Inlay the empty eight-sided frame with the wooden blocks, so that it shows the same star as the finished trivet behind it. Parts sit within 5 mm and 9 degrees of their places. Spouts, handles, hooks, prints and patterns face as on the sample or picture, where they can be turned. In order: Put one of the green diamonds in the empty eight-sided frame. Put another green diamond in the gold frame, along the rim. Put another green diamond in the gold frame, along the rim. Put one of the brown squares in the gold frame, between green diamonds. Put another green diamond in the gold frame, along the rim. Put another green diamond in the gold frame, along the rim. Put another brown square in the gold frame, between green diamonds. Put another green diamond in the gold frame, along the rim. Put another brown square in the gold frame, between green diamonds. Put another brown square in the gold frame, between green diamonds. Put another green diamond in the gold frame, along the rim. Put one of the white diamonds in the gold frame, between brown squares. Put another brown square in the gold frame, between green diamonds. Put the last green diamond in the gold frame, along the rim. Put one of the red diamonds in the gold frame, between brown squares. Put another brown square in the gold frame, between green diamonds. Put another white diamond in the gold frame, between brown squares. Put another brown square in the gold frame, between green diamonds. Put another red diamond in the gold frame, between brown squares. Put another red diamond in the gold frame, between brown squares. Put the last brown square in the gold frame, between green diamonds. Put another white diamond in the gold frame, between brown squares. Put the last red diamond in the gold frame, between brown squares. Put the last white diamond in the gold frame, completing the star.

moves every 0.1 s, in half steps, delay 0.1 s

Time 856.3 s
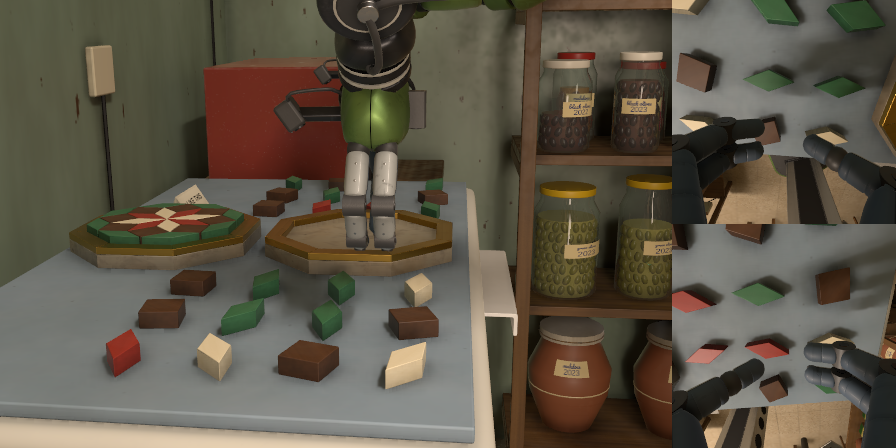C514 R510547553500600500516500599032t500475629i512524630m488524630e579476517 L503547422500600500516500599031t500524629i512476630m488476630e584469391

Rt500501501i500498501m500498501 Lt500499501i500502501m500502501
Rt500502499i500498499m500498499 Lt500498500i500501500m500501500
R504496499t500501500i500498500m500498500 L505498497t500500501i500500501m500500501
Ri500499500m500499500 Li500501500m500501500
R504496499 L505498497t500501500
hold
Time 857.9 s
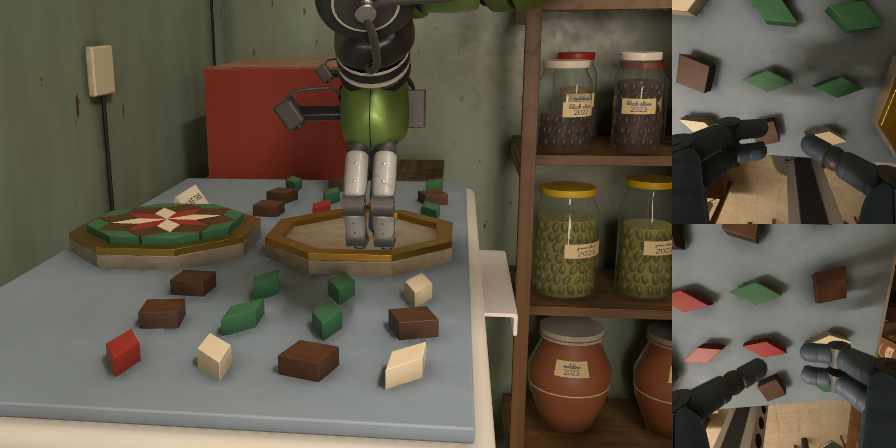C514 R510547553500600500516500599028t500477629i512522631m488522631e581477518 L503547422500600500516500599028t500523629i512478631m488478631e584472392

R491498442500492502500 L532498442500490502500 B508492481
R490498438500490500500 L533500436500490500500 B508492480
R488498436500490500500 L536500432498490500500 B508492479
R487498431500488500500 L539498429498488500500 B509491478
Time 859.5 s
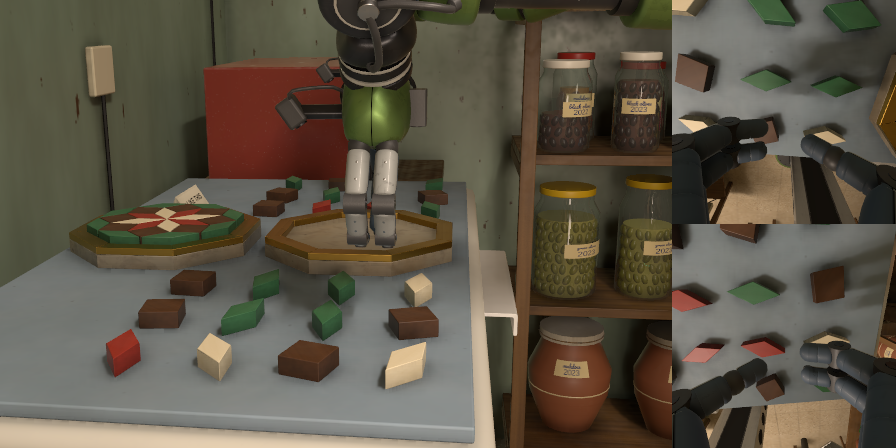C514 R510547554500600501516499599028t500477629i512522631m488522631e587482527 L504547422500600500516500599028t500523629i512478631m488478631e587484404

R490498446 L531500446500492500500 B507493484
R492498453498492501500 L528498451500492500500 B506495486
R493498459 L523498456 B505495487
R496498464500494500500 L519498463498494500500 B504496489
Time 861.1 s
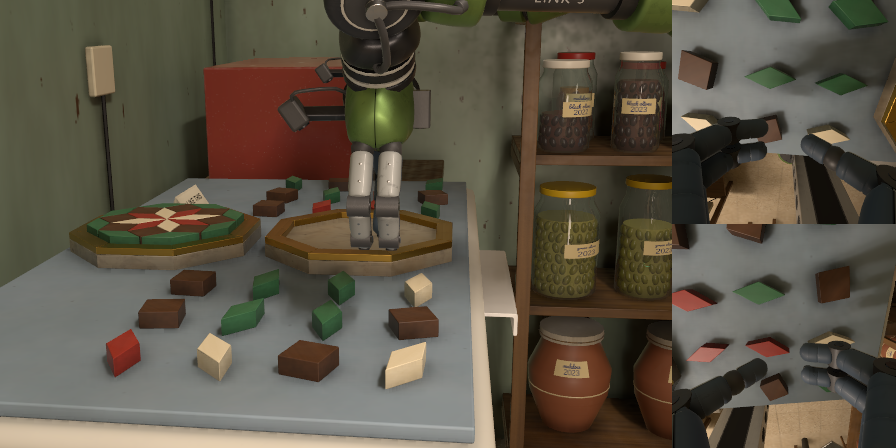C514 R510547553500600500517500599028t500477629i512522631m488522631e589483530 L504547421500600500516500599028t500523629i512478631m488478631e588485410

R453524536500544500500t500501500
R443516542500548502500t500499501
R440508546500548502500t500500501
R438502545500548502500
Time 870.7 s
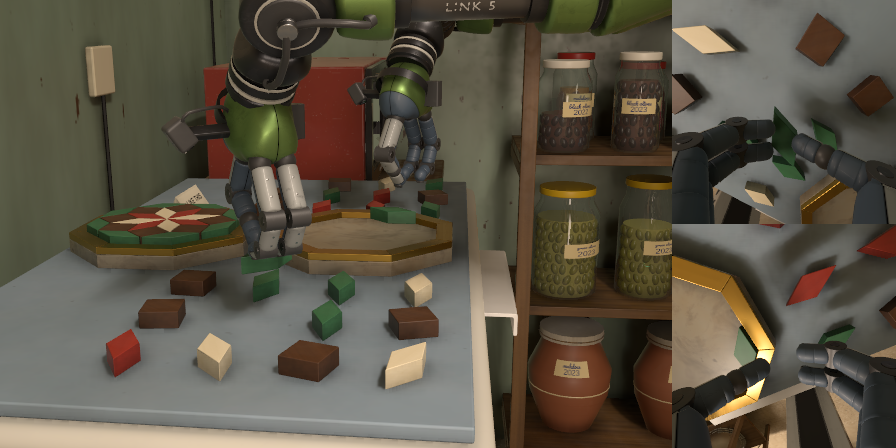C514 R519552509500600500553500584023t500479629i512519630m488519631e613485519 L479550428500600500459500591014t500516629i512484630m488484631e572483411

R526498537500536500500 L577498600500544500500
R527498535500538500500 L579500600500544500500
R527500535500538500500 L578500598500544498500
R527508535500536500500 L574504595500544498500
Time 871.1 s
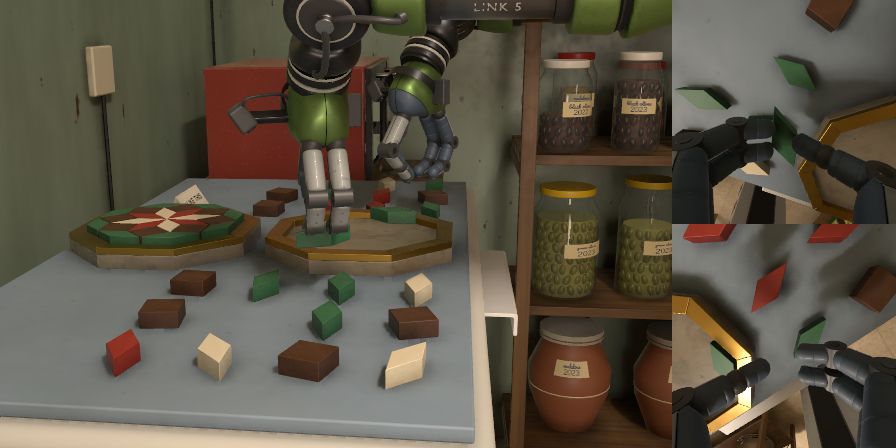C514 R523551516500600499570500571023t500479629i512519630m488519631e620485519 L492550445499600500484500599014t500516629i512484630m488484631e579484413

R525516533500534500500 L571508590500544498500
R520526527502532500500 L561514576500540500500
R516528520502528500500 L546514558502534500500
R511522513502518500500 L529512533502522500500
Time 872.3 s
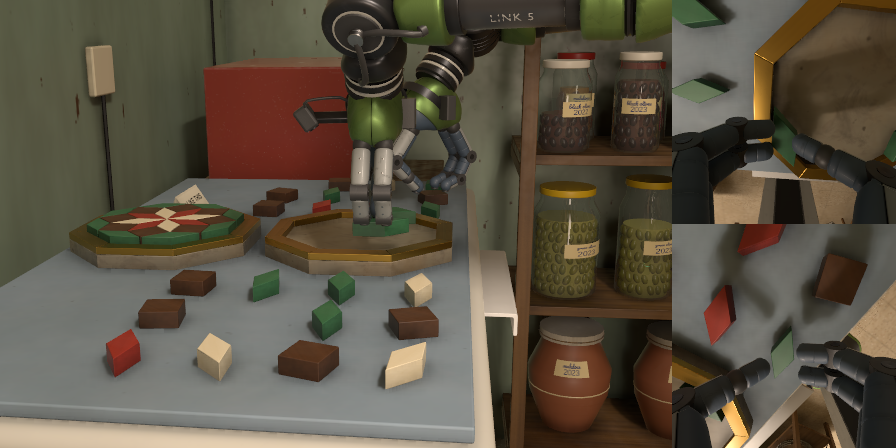C514 R528557522500600500586500551023t500479629i512519630m488519631e626484517 L506553463500600500516500599014t500516629i512484630m488484631e583485415

R500518498 L502510500
R502518499 L502516500
R500516498 L502518499
R502512499 L503518495
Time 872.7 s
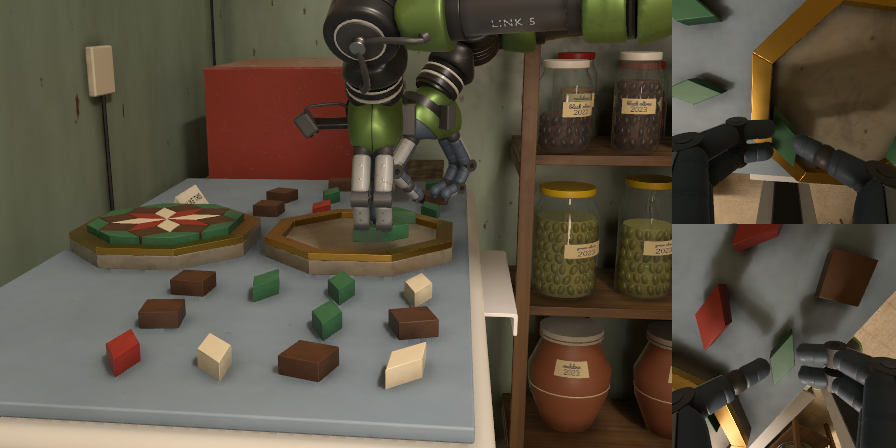C514 R528560522500600500586500551023t500479629i512519630m488519631e626484517 L506555463500600501515499599014t500516629i512484630m488484631e583485414

R500510498 L504516493
L504510493
hold
hold
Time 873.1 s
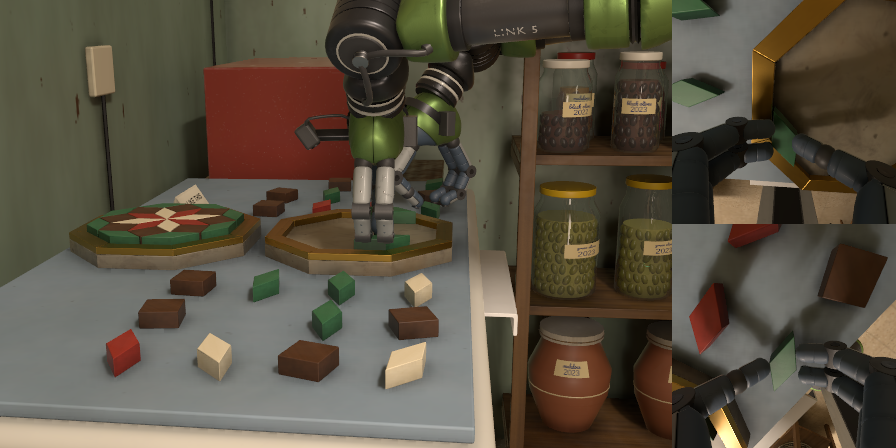C514 R527562522500600500586500551023t500479629i512519630m488519631e625484517 L506557462500600501515499599014t500516629i512484630m488484631e583485414

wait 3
Rt500505500i500495500m500495500 Lt500497499i500503499m500502499
L500496500t500499500i500501500m500501500
Rt500505500m500495500 L500494500t500502500i500498500m500498500
Rt500499500i500501500m500498500 L500488500t500503500i500497500m500497500
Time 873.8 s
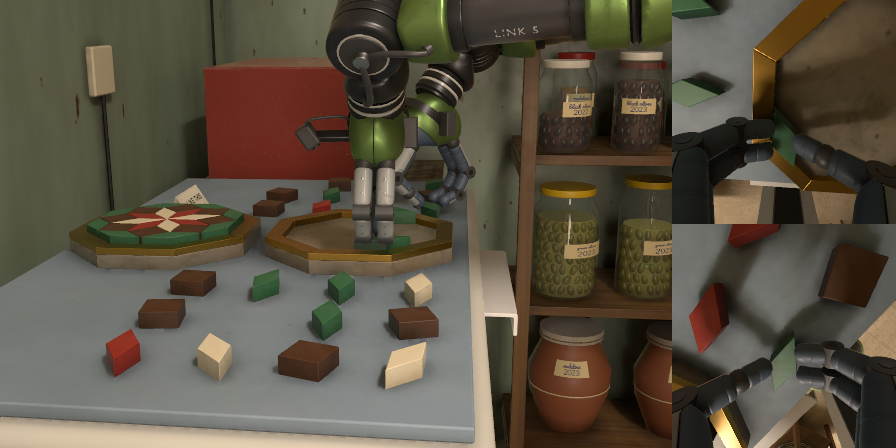C514 R527562522500600500586500551017t500482629i512516630m488517631e625484517 L506557462500600501515499599014t500516629i512484630m488484631e583485414

Rt500501499i500499499m500498499 L497480497t500504500i500496500m500496500
R502500500t500503498i500497498m500497498 L489472493i500498500
R502498500t500505497i500496498m500496497 L474470490t500502500m500499500
R502490500m500496498 L460476485498498500500
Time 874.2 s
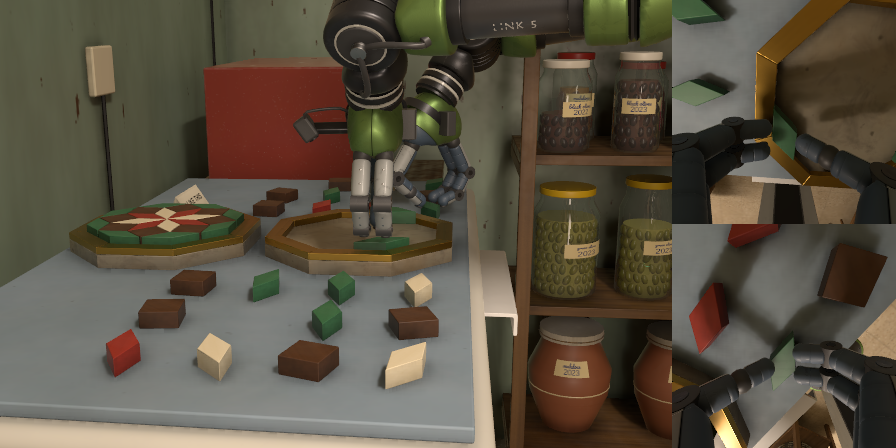C514 R528562522500600500586500551015t500484629i512516630m488515631e625484517 L505555462500600501515499599021t500519629i512481631m488481631e583485414

R499472496500496500500t500505498 L447486480t500501500
R494452488500488500500 L442494476
R482438469502478500500 L436496475500498500500
R469436448500468500500 L436498477
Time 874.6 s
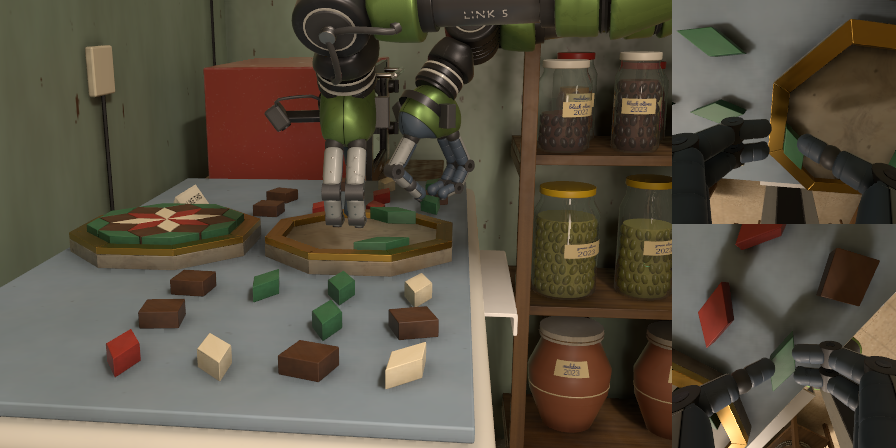C514 R527558521500600500585500552015t500484629i512515630m488515630e625484517 L497552459501600500514500599022t500520630i512481631m488480631e576484416

R452452423500460500500 L436498477
R440474406500458500500 L436498477500498502500
R432490396500458500500 L434498474
R431498392498458500500 L436498475
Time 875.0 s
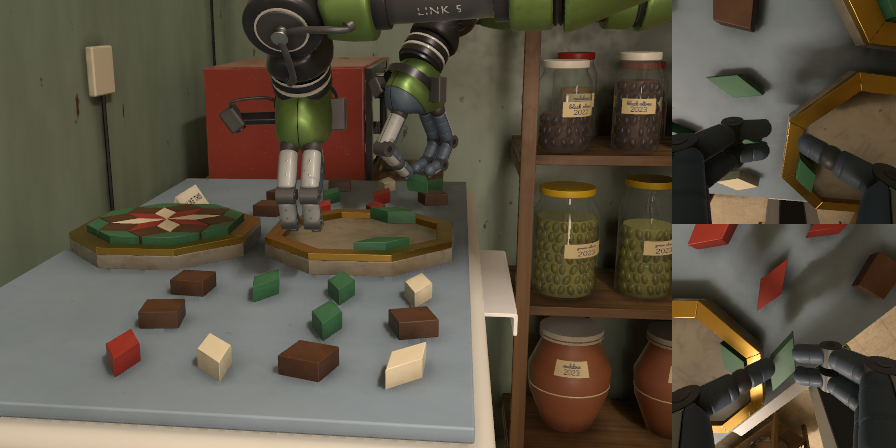C514 R520550511500600501572499569015t500484629i512515630m488515630e619485519 L486552455501600500513500599023t500521630i512481631m488480631e566481417

R431498392498458500500 L436498475
R433498392498458501500 L436498475500498500500
R433498392500458502500 L436498475
R433498392498458501500 L436498475
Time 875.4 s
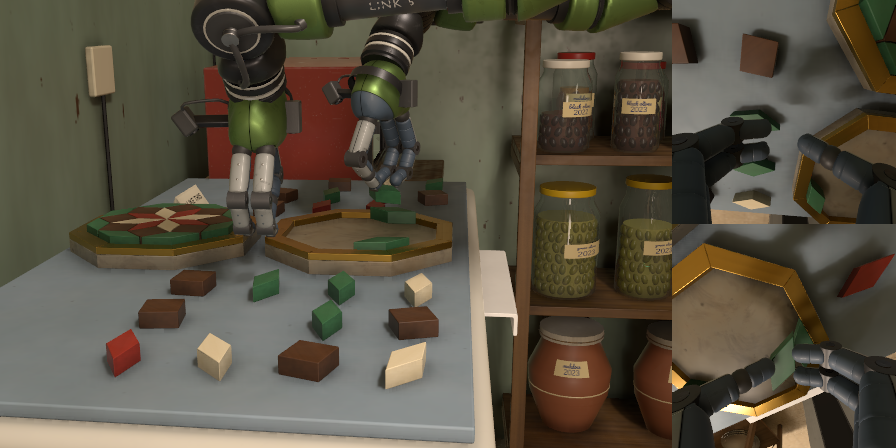C514 R508550492500600501553499585015t500484629i512515630m488515630e603485519 L475552451500600500512500599023t500521630i512481631m488480631e556478418

R434502394498458500500 L438506477
R437506401498458500500 L441514478500498502500
R448512416500462500500 L451522482
R462514436500468502500 L464526486
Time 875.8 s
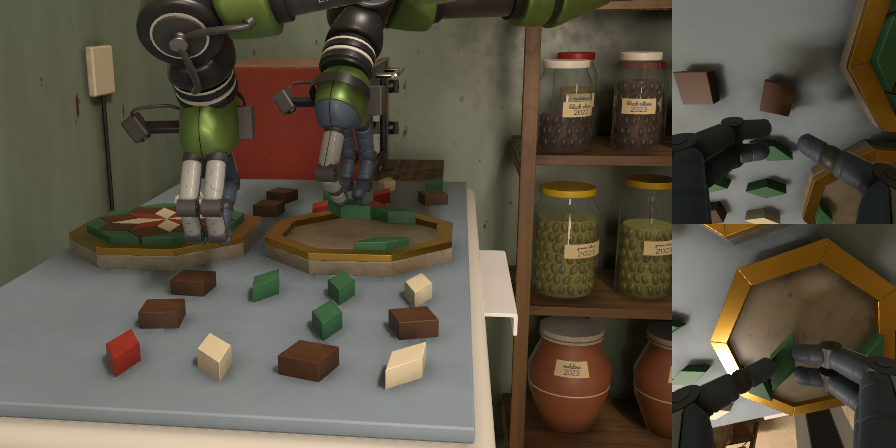C514 R496551475500600501531499595015t500484629i512515630m488515630e585482513 L464553447500600500512500599023t500521630i512481631m488480631e544471418

R480510463498480501500 L479520491
R491504484
hold
hold
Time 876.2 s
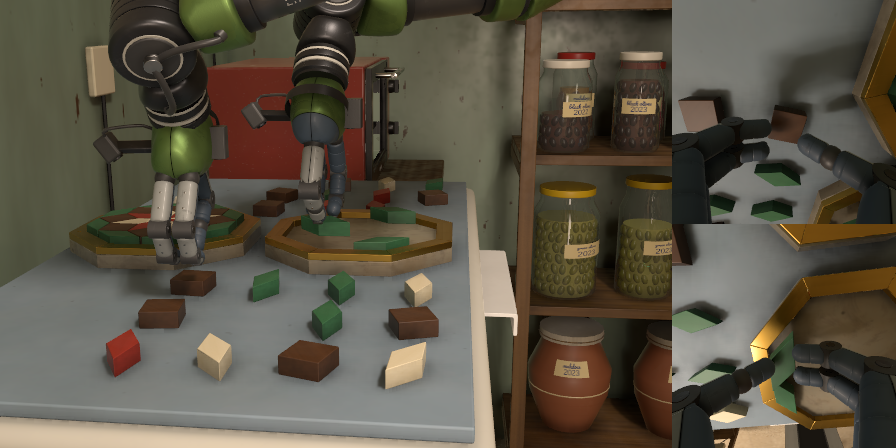C514 R491553466500600500517500599015t500484629i512515630m488515630e575478509 L459557445500600500511500599023t500521630i512481631m488480631e536466418

R503498503500500500500
hold
R502500500500498500500 L502500500t500506500i500494500m500494500
R502500500500496500500 L502504500
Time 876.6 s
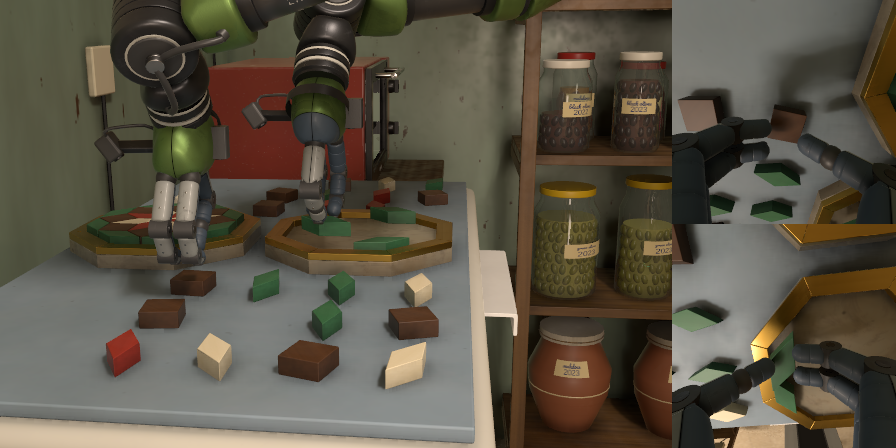C514 R491553466500600500517500599015t500484629i512515630m488515630e575478509 L459557445500600500511500599023t500521630i512481631m488480631e536466418

R502504500 L503510503500498500500
R501506502 L503514503
R501512502 L505516503
R504516501 L504514501
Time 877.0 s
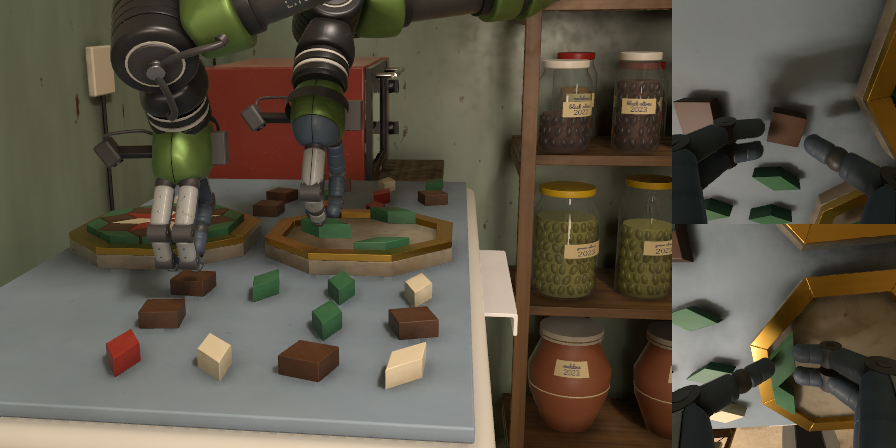C514 R491554466500600500515500599015t500484629i512515630m488515630e574478509 L459559445500600500510500599034t500526630i512475631m488475631e535465418

R502520499 L504512501
R501518494 L504508499
R499514494 L504506499
hold
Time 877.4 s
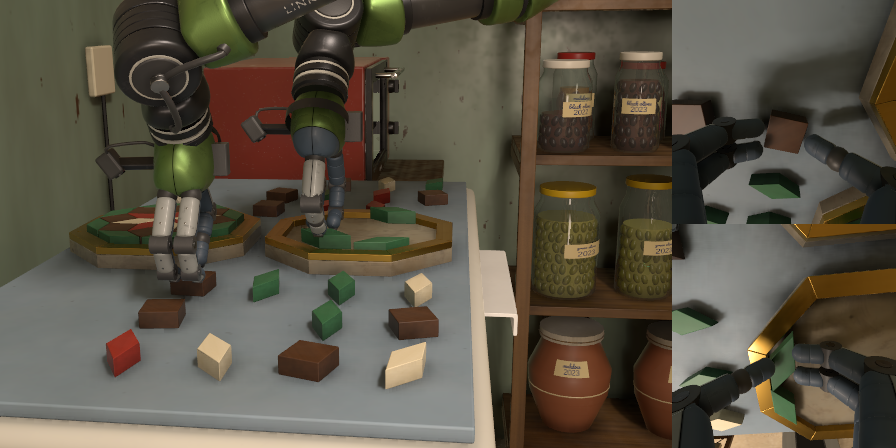C514 R491557466500600500515500599015t500484629i512515630m488515630e573477508 L459561445500600500510500599034t500526630i512475631m488474631e533463418

R500502498
hold
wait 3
Rt500506497m500497499
L504496501
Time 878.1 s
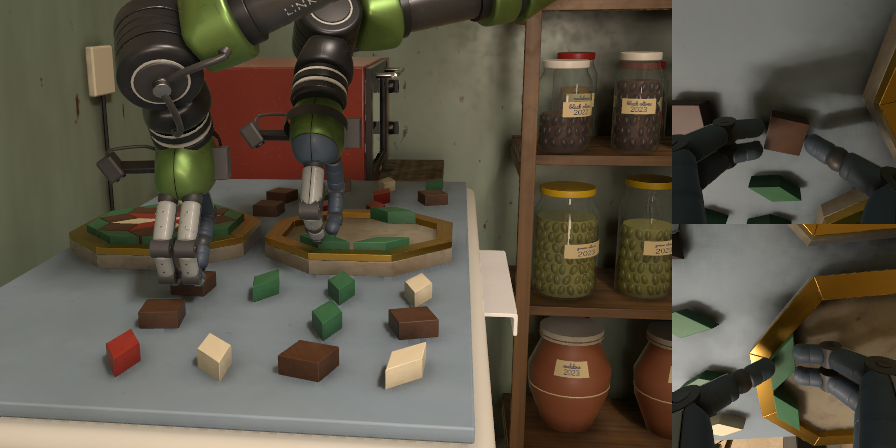C514 R491558465500600500515500599015t500484629i512516630m488515630e573477508 L459562445500600500510500599034t500526630i512475631m488474631e532463418

hold
hold
R502498500
hold
hold
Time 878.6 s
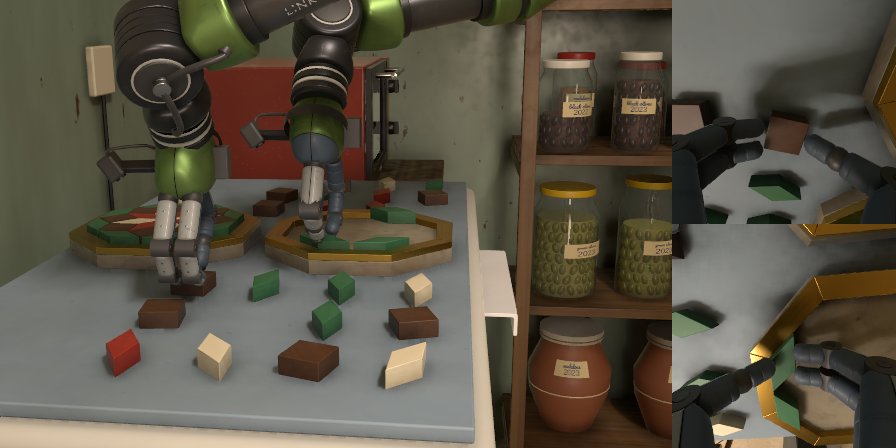C514 R491558465500600500515500599015t500484629i512516630m488516631e573477508 L459562445500600500510500599034t500526630i512475631m488474631e532463418

R502496500t500503498i500498499m500498499 Lt500495500i500505500m500506500
Rt500499500i500499500m500499500
R502492500t500498500i500502500m500502500 Lt500495500i500505500
R501488502502498500500t500497500i500503500m500503500 Lt500495500i500505500m500501500
R504480511502492500500t500497500m500504500 Lt500495500i500505500
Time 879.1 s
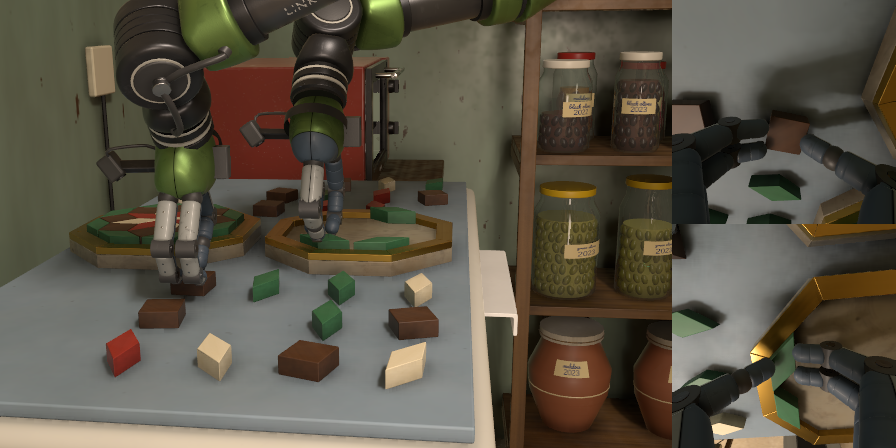C514 R491557465500600500515500599016t500483629i512516630m488516631e573477508 L459562445500600500510500599027t500522630i512479631m488478632e532463418

R504472526500484500500 Lt500499500i500501500m500502499
R505470557500474500500t500498501 L504496501t500498498i500502498m500504498
R505474585500466500500i500501500 L504490501t500496497i500504497m500505497
R507482610500460498500 L506472501498494500500t500494496i500505497m500506497
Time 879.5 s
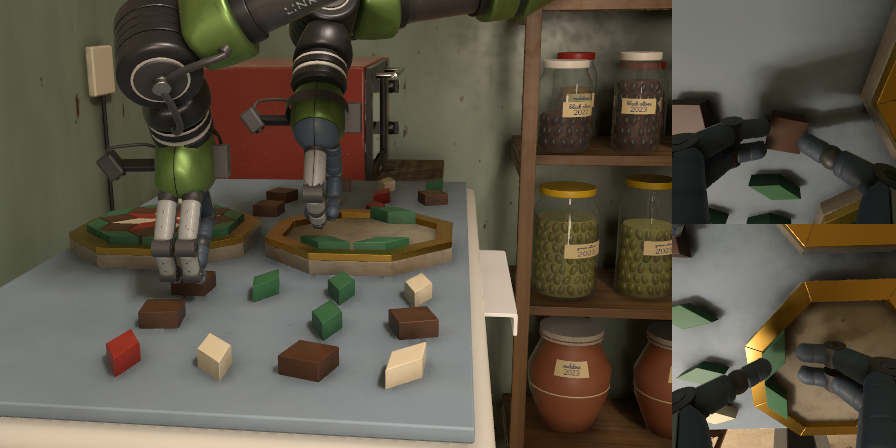C514 R491553469500600500507500600022t500480629i512519630m488519631e574478509 L459561445500600500510500599025t500521630i512480631m488478631e532463418

R508490625500460498500 L511450505498488500500t500494497m500504499
R508494633500458498500 L529436515500478500500
R510498636500458500500 L549436526500468500500
R510498636500458500500 L572454535500462500500m500503499
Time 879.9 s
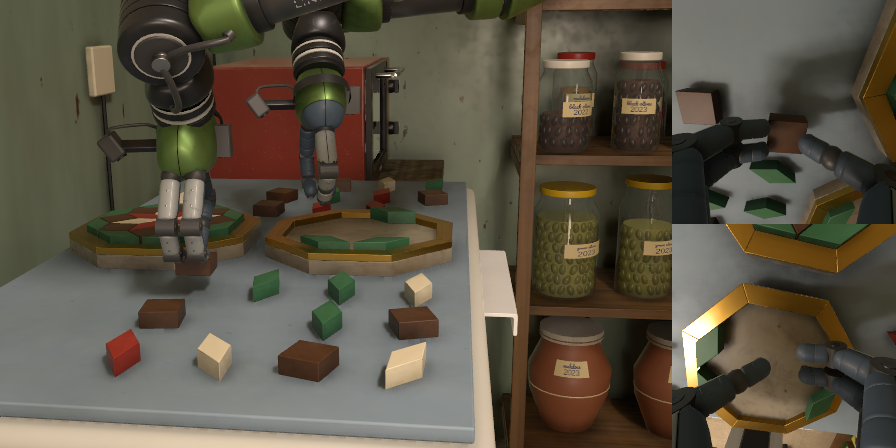C514 R491551489500600500484500599023t500480630i512519630m488520631e574478515 L460555446500600500504500600024t500521629i512480631m488480631e540469418

R510498636500460498500 L588474545500460500500
R509498638502460499500 L595490549500460500500
R508498635502458499500 L599496552500460500500
R508498635502458499500 L597498551502458500500
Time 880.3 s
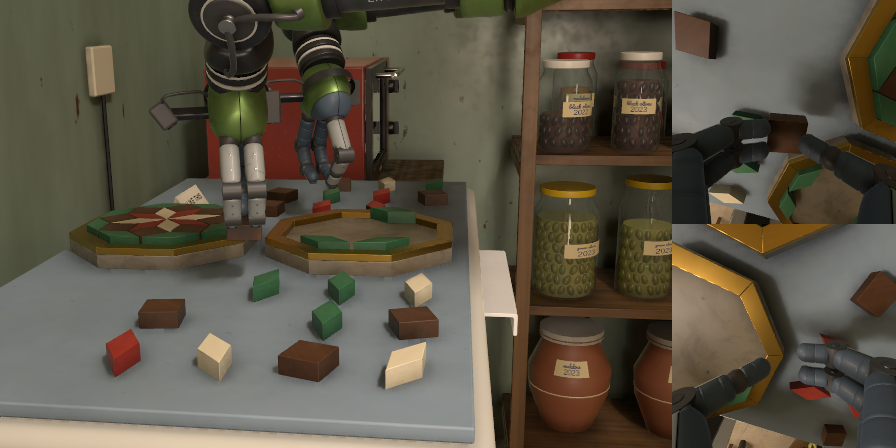C514 R493551512500600500461500592023t500480630i512519630m488520631e571477522 L473550453500600499482501598024t500521629i512480631m488480631e560479418

R508498633500458498500 L597500549502458500500
R509504631500458498500 L595504549500460500500
R508514623502460500500 L590508545500460500500
R507524604502462500500 L575512538500464500500
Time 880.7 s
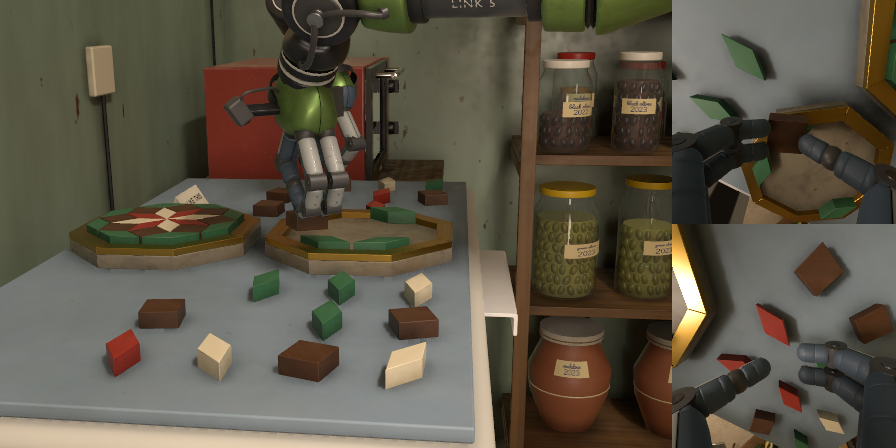C514 R494552534500600500440500580023t500480630i512519630m488520631e565473530 L489550461500600500459500591024t500521629i512480631m488480631e578484416

R504528579502468500500 L559514530502468500500
R504520546502478500500 L535512516
R501510521
hold
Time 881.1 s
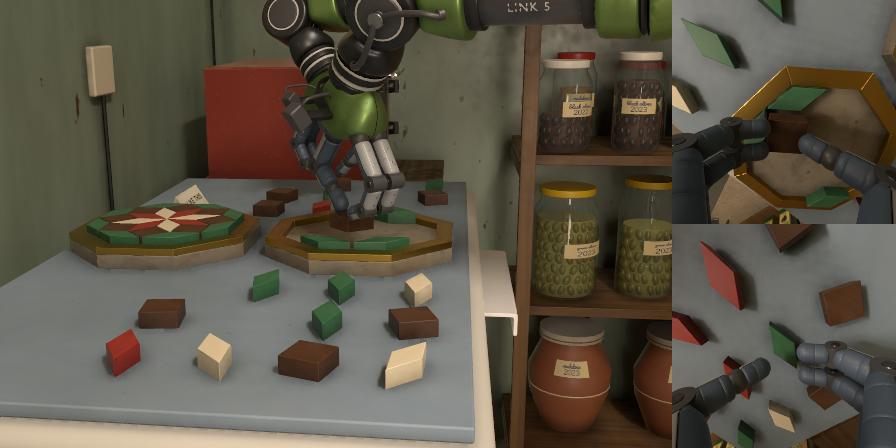C514 R494556550500600500425500567023t500480630i512519630m488520631e558468536 L500552467500600500443500582024t500521629i512480631m488480631e587485414

hold
hold
hold
hold
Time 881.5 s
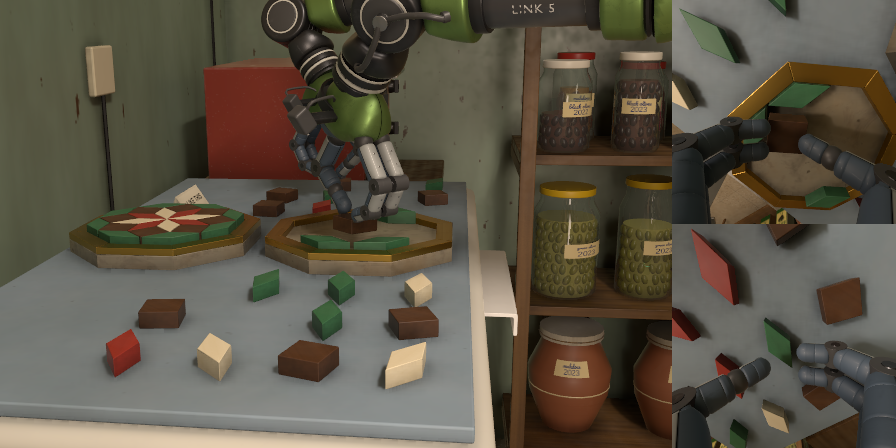C514 R494556550500600501424499565023t500480630i512519630m488520631e557468537 L501552467500600500442500581024t500521629i512480631m488480631e587485413

R503498497 L502500499500498500500
L500500498
hold
hold
hold
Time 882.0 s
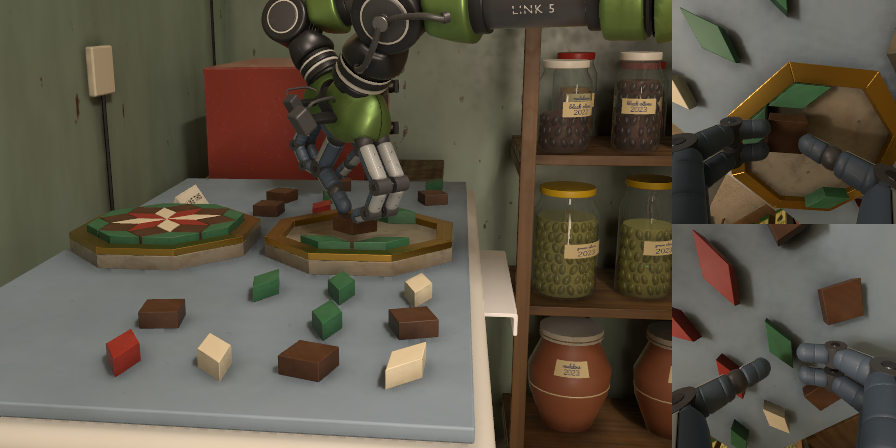C514 R494556550500600501424499565023t500480630i512519630m488520631e558468537 L500552467500600500441500581024t500521629i512480631m488480631e587485413

R502504499 L500500498
R502508499 L500502498500502502500
R502514499498498500500 L500506498
R504518499 L502510499
R504520499 L502516499500500500500
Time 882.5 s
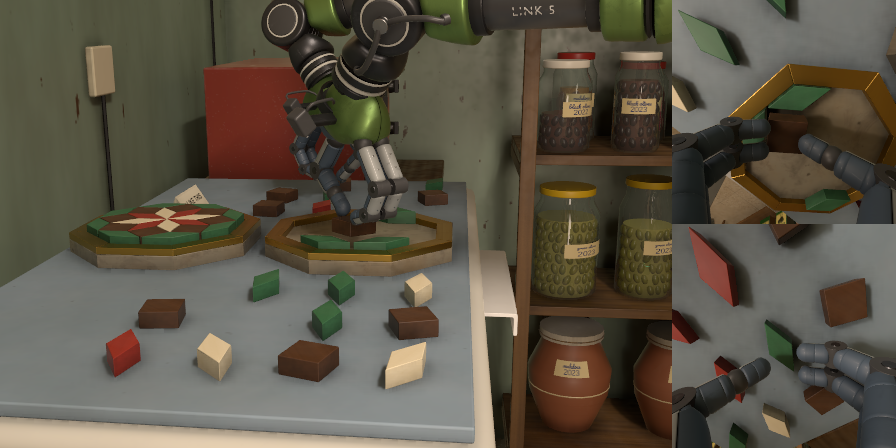C514 R494558550500600500424500565023t500480630i512519630m488520631e557467537 L500553467500600500442500581024t500521629i512480631m488480631e587485414

R504518499 L502518499
R502512499 L501518494
R503510497 L502514490i500506497m500502500
hold
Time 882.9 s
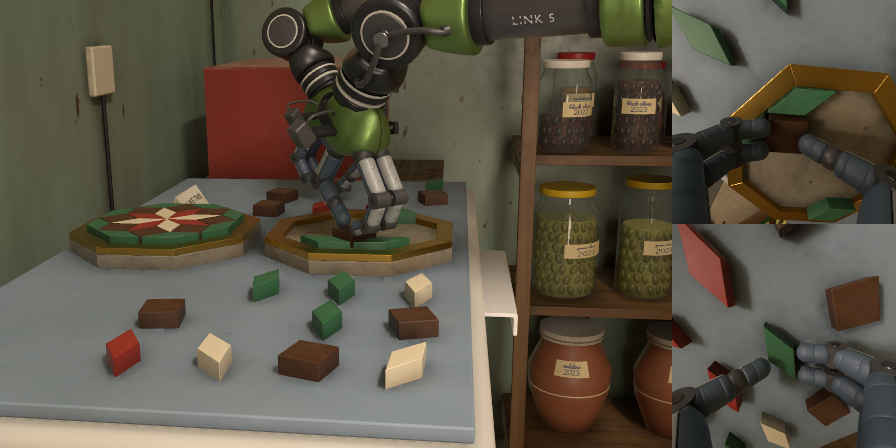C514 R495561550500600500424500565023t500480630i512519630m488520631e554465538 L500556467500600500442500581024t500521629i512480631m488480631e587485414

L503504495
hold
hold
Rt500505500i500495500m500495500 L502498499t500497499i500503499m500501500
L502496499t500501500i500501500m500501500
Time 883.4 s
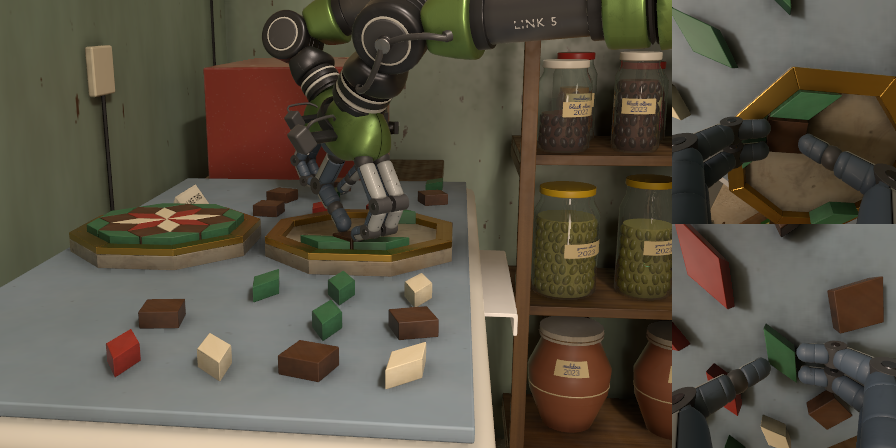C514 R495562550500600500424500565023t500480630i512519630m488520631e554464538 L500557466500600500442500581024t500521629i512480631m488480631e587485413

Rt500505500i500495500m500495500 L502492499t500502500i500498500m500498500
Rt500501500i500499500m500499500 L500488498t500503500i500497500m500497500
Rt500502499i500499499m500499499 L499480494500496500500t500503500i500495500m500495500
Rt500503497i500497498m500497498 L499472485500494500500
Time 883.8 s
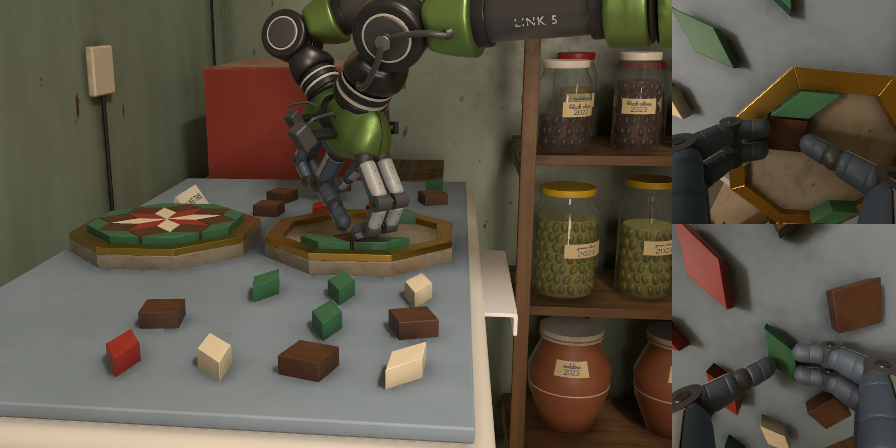C514 R495562550500600500424500565015t500484630i512516631m488516631e554464538 L500556466500600500442500581027t500523629i512479631m488479631e587485413

R502496499t500504497 L497472470500490500500t500502500i500498500
R502490499500502500500t500505497i500495498m500495498 L496480456500488500500t500501500m500499499
R503470497500512500500 L493488443500484500500
R502450490500526500500 L493494435500484500500
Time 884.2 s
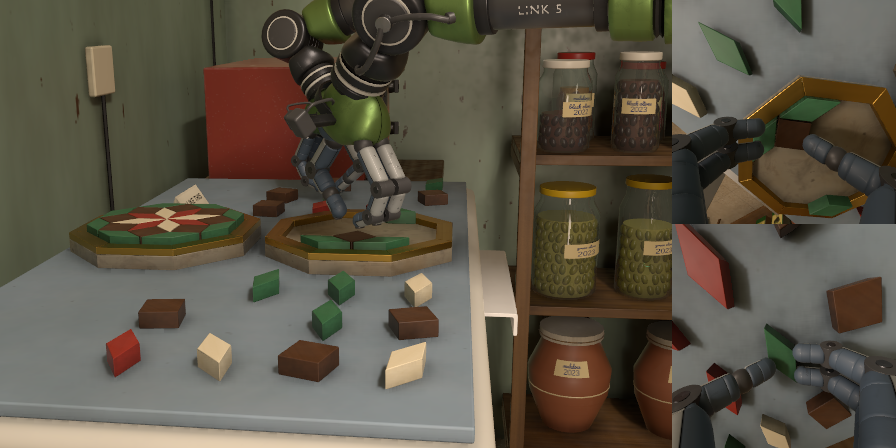C514 R495562550500600500424500565015t500484629i512516631m488516631e554465538 L500552462500600500438500578033t500525629i512476631m488475631e589485412

R506436473502536500500 L491498430500484500500
R507434452502542500500 L490498428500484500500
R510452430500540500500 L490498428500484500500
R512474414498538500500 L490498428500484500500
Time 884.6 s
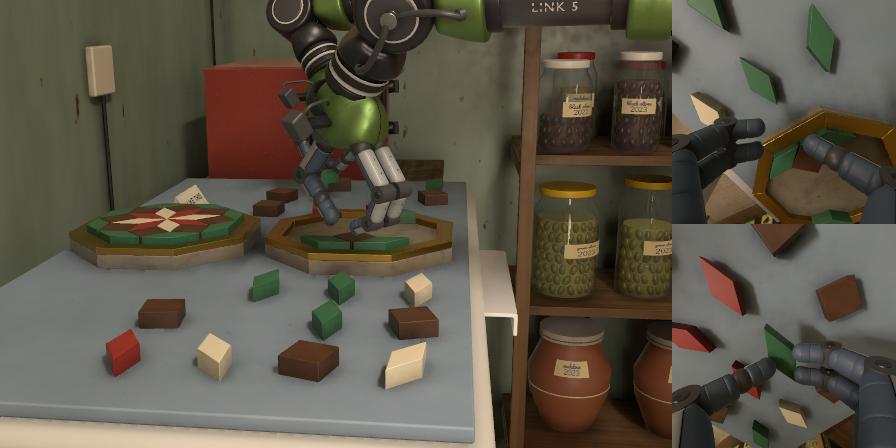C514 R495553547500600501437500577015t500484629i512516631m488516631e563471535 L498552451500600500431500572033t500525629i512476631m488475630e592486411

R511492406498540500500 L490500428498484500500
R512498404500544500500 L490500428498484501500
R510500404500548500500 L490498430498484501500
R512500404500548500500 L491498430500484502500
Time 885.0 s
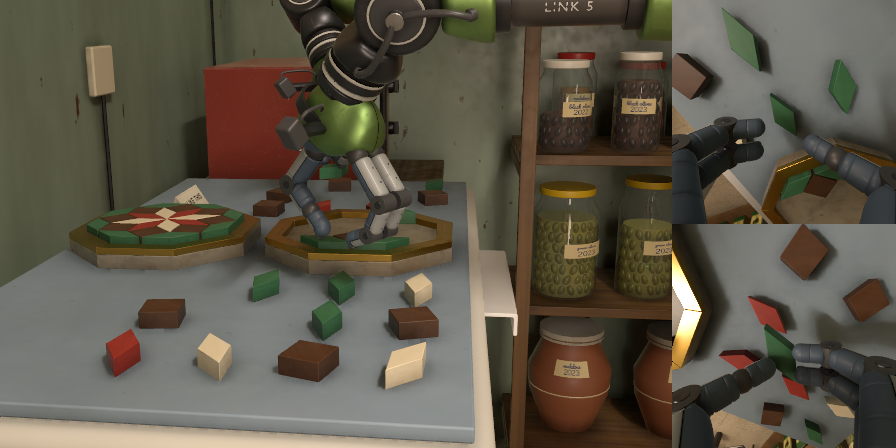C514 R496550532500600500457500590015t500484629i512516631m488516631e571477529 L496552439500600500424500565033t500525629i512476631m488475630e593485410

R512500402500550502500 L491498430500484500500
R512500404500550502500 L491500430500484500500
R511502406500550502500 L491506432500484500500
R510508412498548501500 L491514434498484500500
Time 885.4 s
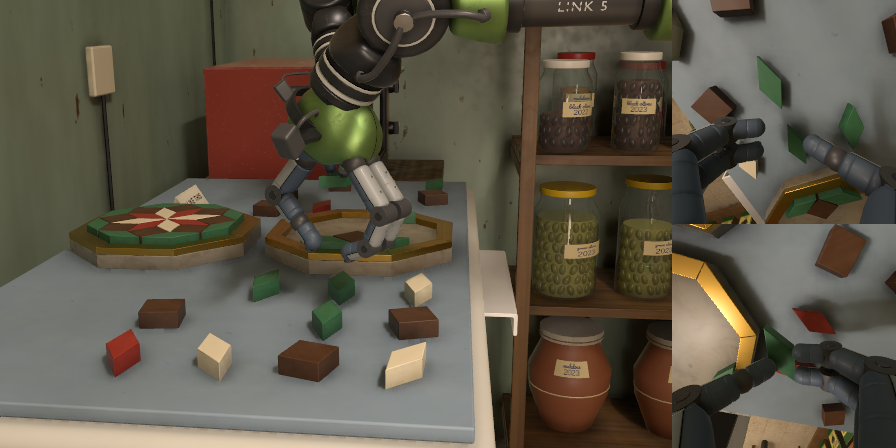C514 R498550516500600501484499599015t500484629i512516631m488516631e580480523 L494552427500600500418500558033t500525629i512476631m488475630e594485410

R508514428498544501500 L492524445498486500500
R507516444498538501500 L495528458498488500500
R506512466 L497522477500492500500
R504506484500512500500
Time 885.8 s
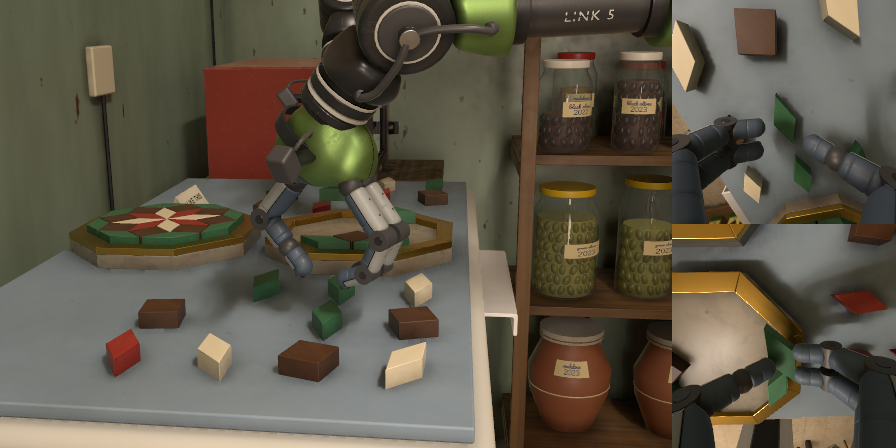C514 R499552502500600501510499599015t500484629i512516631m488516631e586482520 L492555417500600500414500551033t500525629i512476631m488475630e593486411

L500502498500498502500
hold
hold
hold
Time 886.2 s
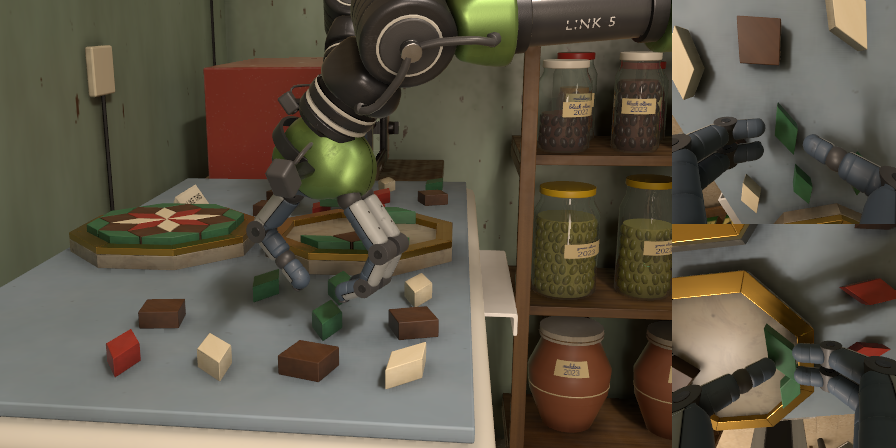C514 R499553500501600501516499599015t500484629i512516631m488516631e587483519 L492557416500600500413500549033t500525629i512476631m488475630e593485411

hold
hold
R501500502
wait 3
R502500500500502502500 L501504502t500496500i500504500m500504500
R500502500 L501508502t500495500i500505500m500505500
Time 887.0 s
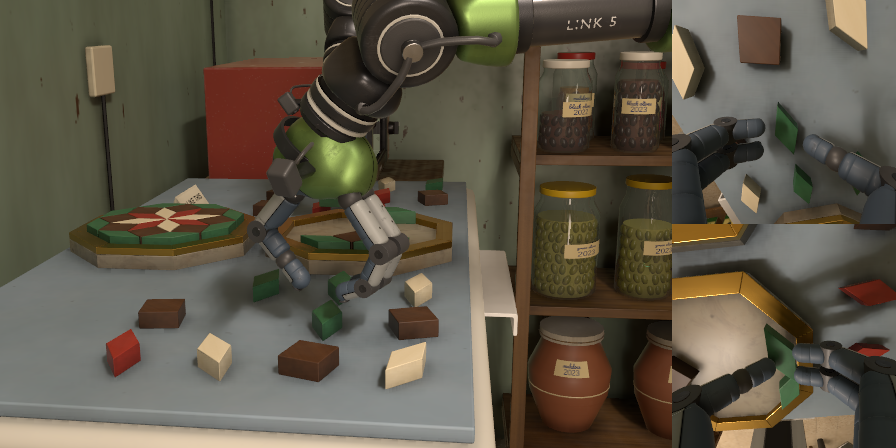C514 R499553501500600501516499599015t500484629i512516631m488516631e587483519 L492557416500600500413500549033t500525629i512476631m488475630e593485411

R500506500 L501514502500502500500
R500510500 L502518500t500498499i500502499m500501499
R502514500 L502518500t500499500i500501500m500501500
R502518500 L502516500
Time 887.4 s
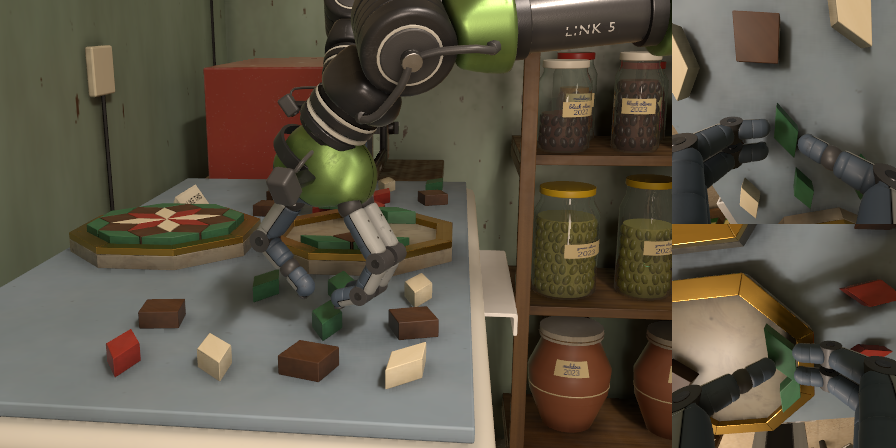C514 R499554501500600500517500599015t500484629i512516631m488516631e587483519 L492559416500600500413500550024t500521629i512480631m488480630e592485411

R503518505 L502512500
R503516507 L502510500
R503510507
R501504504
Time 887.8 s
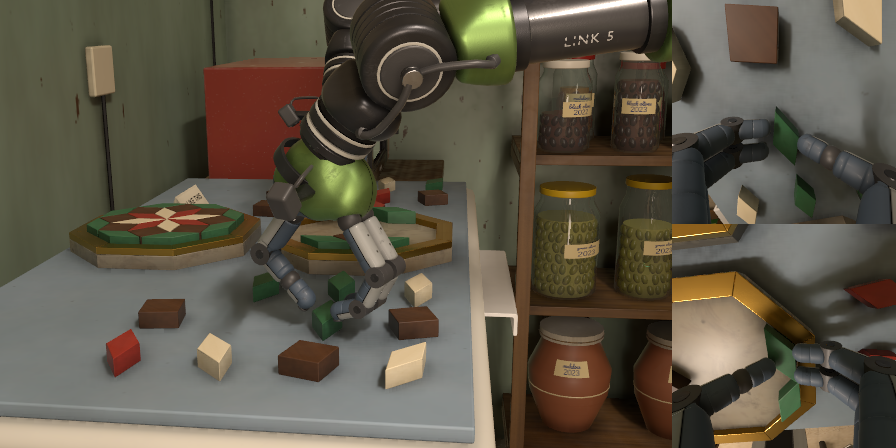C514 R499557501500600500517500599015t500484629i512516631m488516631e587483519 L492561416500600500413500550023t500520629i512480631m488480630e592485411

hold
hold
R501498502t500504499i500497498m500496498 Lt500496500i500504500m500504500
R501496502t500501499i500499499m500499499 Lt500495500i500505500m500505500
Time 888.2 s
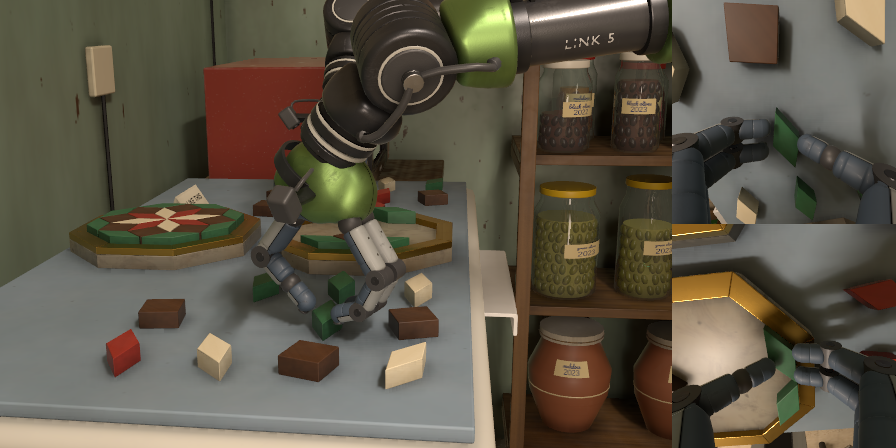C514 R499558501500600500516500599015t500484629i512516631m488516631e586482519 L492562416500600500413500550023t500520629i512481631m488480630e592485410

R501494502t500499500i500501500m500501500 Lt500495500i500505500
R501490502t500498499i500503500m500503500 Lt500495500i500505500m500505500
R501480506500502500500t500497500i500504500m500504500 Lt500495500i500500499m500499500
R497472514500504500500t500497500 Lt500499499i500501499m500501499
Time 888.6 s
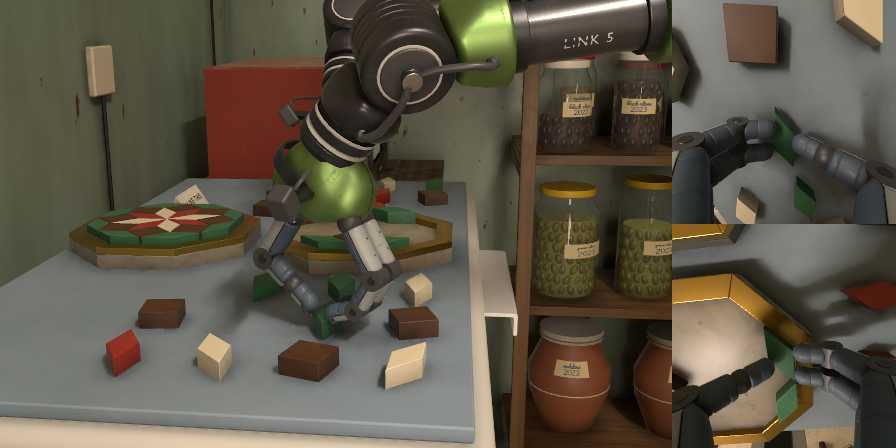C514 R499557502500600500516500599017t500483629i512517630m488517631e586482519 L492562416500600500413500550014t500516630i512484631m488484631e592485410

R489470528500508500500 L502498500t500497498i500503498m500503498
R482476543500510500500t500498501 L502492500t500496497i500506498m500505498
R474484558500512500500 L503472505500502500500t500495497i500506498m500505498
R473492565500514500500 L501452515500506500500
